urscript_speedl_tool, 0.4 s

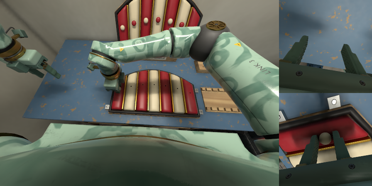R -107 420 216, 0 100 0, 6 0 100, 29. L -403 345 241, 0 100 0, 100 0 -6, 68. Base. Head 3 66. Camera 471, 0 91 41, 100 0 0

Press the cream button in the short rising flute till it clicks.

speedl(in_tool([0.001, -0.001, -0.037, 0.00, 0.00, 0.00]), a=5) # right
rq_move(187) # right
speedl(in_tool([0.000, 0.000, 0.000, 0.00, 0.00, 0.00]), a=5) # left
rq_move(98) # left
set_base([0.000, 0.000, 0.000])
set_head([0.00, 0.00])
